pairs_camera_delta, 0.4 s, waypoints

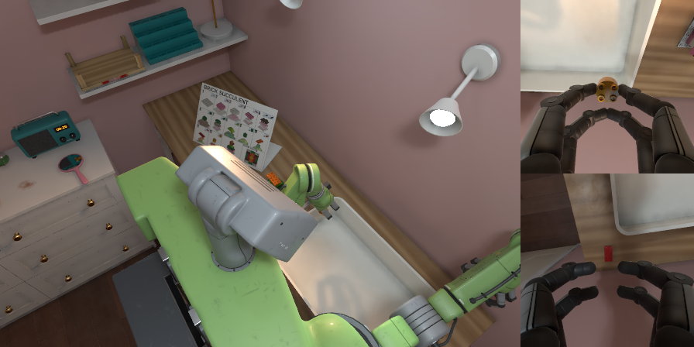R 622 326 942, 4 64 77, -44 -68 59, 26, tips 18 -21 131, 18 21 131, -18 20 131, -18 -20 131. L 225 113 1131, 39 40 83, -55 -63 56, 25, tips 18 20 146, 18 -20 146, -18 -5 141, -18 5 141. Base. Camera 1195, -4 -64 -77

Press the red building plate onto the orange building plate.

R: position x=+3 y=+28 z=+35 rotation rx=+0.0 ry=+0.0 rz=+0.0 grip=+1 thumb thumb_x=+0 thumb_y=+1 thumb_z=-1 index index_x=+0 index_y=+0 index_z=-1 middle middle_x=+0 middle_y=+0 middle_z=+0 ring ring_x=+0 ring_y=+0 ring_z=+0 | L: position x=+2 y=+28 z=+35 rotation rx=-0.1 ry=+0.0 rz=+0.0 grip=-15 thumb thumb_x=+0 thumb_y=-27 thumb_z=-13 index index_x=+1 index_y=+40 index_z=-22 middle middle_x=+0 middle_y=+21 middle_z=-13 ring ring_x=+0 ring_y=-22 ring_z=-13 | base forward=+0 left=+0 turn_left=+0.0
